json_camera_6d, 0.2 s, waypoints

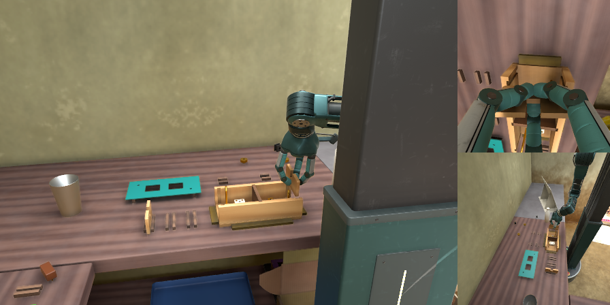R 178 73 950, -3 87 50, -35 46 -82, 4, tips 0 -8 152, 6 4 152, -14 8 152. Base. Camera 534, -3 -92 -39
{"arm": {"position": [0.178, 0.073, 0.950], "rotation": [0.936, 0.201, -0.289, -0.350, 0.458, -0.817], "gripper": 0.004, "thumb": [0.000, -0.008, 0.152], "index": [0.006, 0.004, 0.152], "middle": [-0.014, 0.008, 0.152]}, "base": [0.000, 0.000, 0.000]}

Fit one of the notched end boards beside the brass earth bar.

{"arm": {"position": [0.178, 0.077, 0.951], "rotation": [0.934, 0.189, -0.303, -0.355, 0.419, -0.835], "gripper": 0.000, "thumb": [0.000, 0.000, 0.148], "index": [-0.004, -0.002, 0.145], "middle": [-0.002, 0.001, 0.146]}, "base": [0.000, 0.000, 0.000]}
